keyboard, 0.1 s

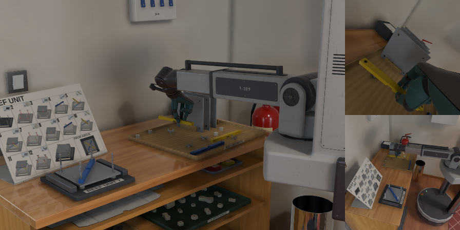R 31 537 1967, 0 100 0, 66 0 75, 11, tips 15 34 121, 23 60 122, 6 59 123, -8 28 69, -16 29 61. Base. Camera 627, 0 25 97, 100 1 0

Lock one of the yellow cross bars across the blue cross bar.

> a12 r5 s19 q1 x11
